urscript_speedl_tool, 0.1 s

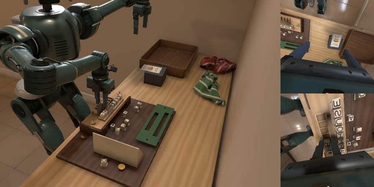R -137 616 841, 0 100 1, 92 0 -39, 26. L 24 380 1169, 0 100 0, 38 0 92, 110. Base. Camera 715, 3 55 83, 100 -6 0

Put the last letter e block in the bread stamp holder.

speedl(in_tool([-0.008, 0.022, -0.092, 0.00, 0.00, 0.22]), a=5) # right
rq_move(181) # right
speedl(in_tool([0.000, 0.000, 0.000, 0.00, 0.00, 0.00]), a=5) # left
rq_move(0) # left
set_base([0.000, 0.000, 0.00])
